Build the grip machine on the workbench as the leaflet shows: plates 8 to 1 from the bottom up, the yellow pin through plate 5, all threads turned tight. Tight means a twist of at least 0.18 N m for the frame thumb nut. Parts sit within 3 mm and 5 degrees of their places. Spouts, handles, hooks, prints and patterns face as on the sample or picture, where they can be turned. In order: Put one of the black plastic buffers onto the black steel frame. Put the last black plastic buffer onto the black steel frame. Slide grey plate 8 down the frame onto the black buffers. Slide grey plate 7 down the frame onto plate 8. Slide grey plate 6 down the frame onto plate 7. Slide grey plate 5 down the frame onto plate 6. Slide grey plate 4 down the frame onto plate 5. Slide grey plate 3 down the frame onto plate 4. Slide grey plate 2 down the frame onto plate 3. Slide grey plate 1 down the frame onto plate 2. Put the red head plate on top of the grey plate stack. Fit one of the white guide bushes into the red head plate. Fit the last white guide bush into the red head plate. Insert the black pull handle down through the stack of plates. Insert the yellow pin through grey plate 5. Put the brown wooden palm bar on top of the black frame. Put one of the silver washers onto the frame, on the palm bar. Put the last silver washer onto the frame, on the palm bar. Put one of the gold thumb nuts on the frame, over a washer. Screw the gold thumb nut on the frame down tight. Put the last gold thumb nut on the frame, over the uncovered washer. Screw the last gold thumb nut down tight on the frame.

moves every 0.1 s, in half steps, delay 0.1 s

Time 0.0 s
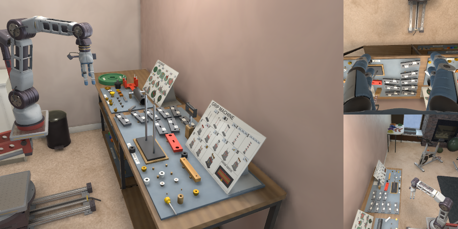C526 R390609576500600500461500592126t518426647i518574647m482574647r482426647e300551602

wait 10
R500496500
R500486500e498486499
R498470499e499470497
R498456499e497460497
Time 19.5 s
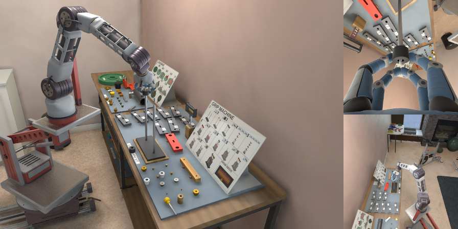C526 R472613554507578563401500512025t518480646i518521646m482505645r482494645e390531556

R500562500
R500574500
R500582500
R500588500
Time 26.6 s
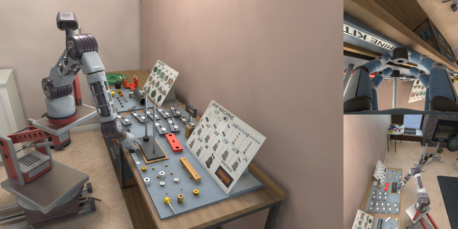C526 R456687531529577557411500545040t518472646i518528646m482528646r482472646e405556524

Rt500504500i500495500m500496500r500504500
Rt500504500i500495500m500496500r500504500
Rt500501500i500499500m500496500r500504500
Rt500499500i500501500m500496501r500504501
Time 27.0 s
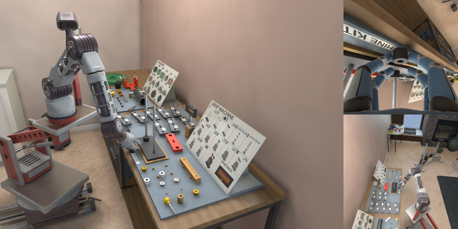C526 R456687531529577557411500545032t518476646i518524647m482524646r482476646e405556524

Rm500496501r500504501
Rm500496500r500504500
Rm500495500r500505500
Rm500494500r500506500
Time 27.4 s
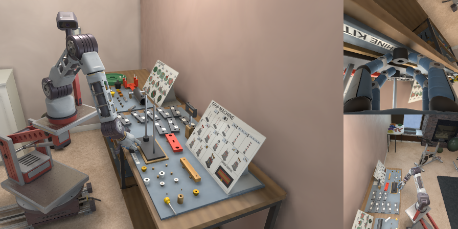C526 R456687531529577557411500545034t518475646i518525647m482519647r482481647e405556524

hold
Rm500495500r500505500
Rm500494500r500506500
Rm500494500r500506500
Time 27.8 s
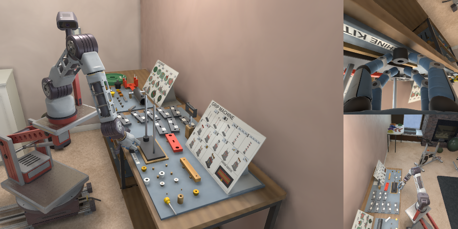C526 R456687531529577557411500545034t518475646i518525647m482514647r482486647e405556524

Rm500494500r500506500
Rm500494500r500506500
Rt500504499i500493498m500494497r500506497
Rt500511497i500483495m500486492r500514492
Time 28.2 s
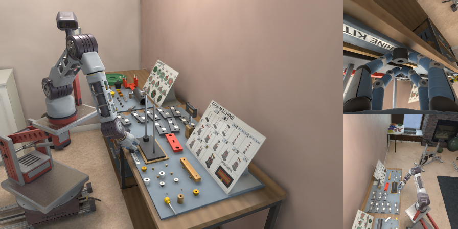C526 R456687531529577557411500545034t518475646i518525647m482507647r482493647e405556524

Rt500499500i500500501m500497499r500503499
Rt500505498i500493498m500490496r500510496
Rt500512496i500484494m500482491r500518491
Rt500518494i500476490m500475486r500525486
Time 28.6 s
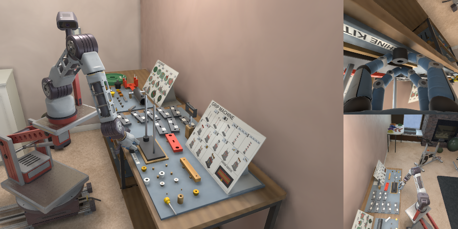C526 R456687531529577557411500545031t518476646i518523647m482506647r482494647e405556524

hold
hold
hold
R500480500
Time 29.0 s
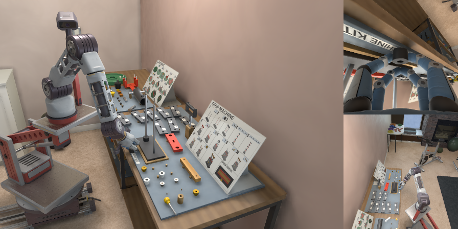C526 R456687531529577557411500545028t518478646i518521646m482505646r482495646e405556524

R503456499
R507426498500496500500
R512408496500492500500
R517394496500490500500
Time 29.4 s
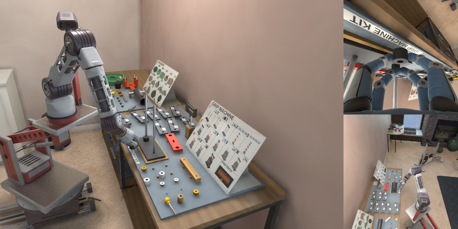C526 R456679531528577558410500544028t518478646i518521646m482505646r482495646e402551528

R522390493500490500500
R522388493500488500500
R522390493500488500500
R522390493500488500500
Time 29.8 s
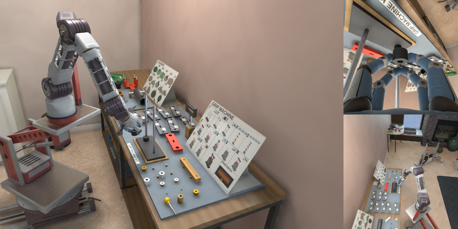C526 R460656530524577559407500538028t518478646i518521646m482505646r482495646e395541536

R522390493503488499500
R522390493503488499500
R522390493500488500500
R522388493500488500500
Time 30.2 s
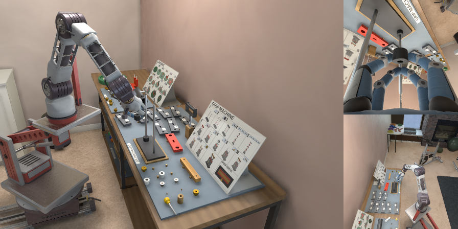C526 R464636528520577561405500531028t518478646i518521646m482505646r482495646e390536541

R524390492502488501500
R531394491503486499500
R543400489503486499500
R563422481503488499500
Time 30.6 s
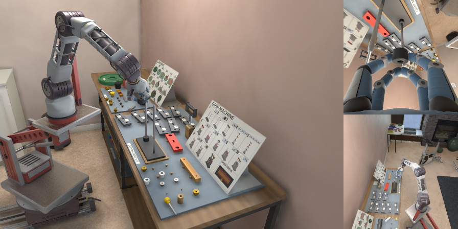C526 R469610527513577562402500521028t518478646i518521646m482505646r482495646e390535543

R578448476503488499500
R565488480
R541518488503496499500
R517522496
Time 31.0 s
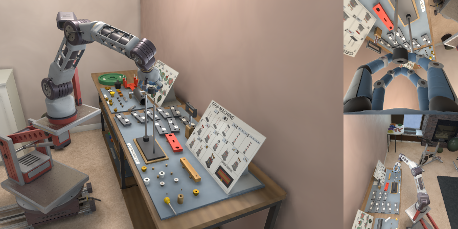C526 R482598523508577564401500513028t518478646i518521646m482505646r482495646e401544538

R507512498
hold
hold
R499512502
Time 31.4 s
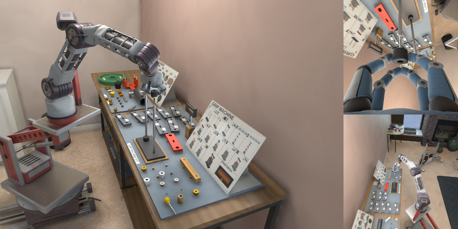C526 R485601522508576564401501512028t518478646i518521646m482505646r482495646e403546537

R499526502498500499500
R499538502
R500542500
R501546498499500502500
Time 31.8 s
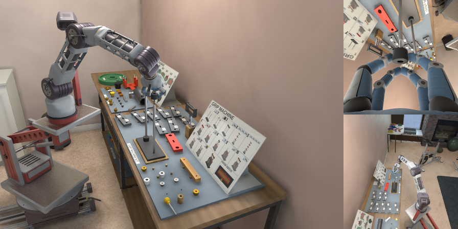C526 R484605522509576564401501512028t518478646i518521646m482505646r482495646e403546537

R500546500
R500548500
R500552500
R500568500
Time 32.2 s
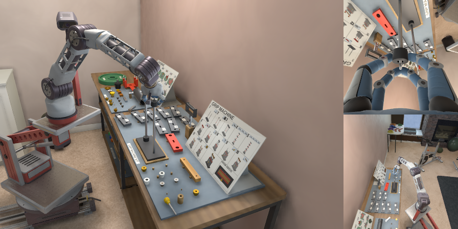C526 R484615522508577564401500512028t518478646i518521646m482505646r482495646e405548536

R498580499
R500590500
R500592500
R500594500
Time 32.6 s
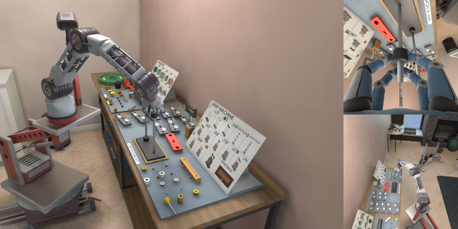C526 R484631522508576564401500512028t518478646i518521646m482505646r482495646e408551534

R500592500
R500592500
R500594500
R501594498
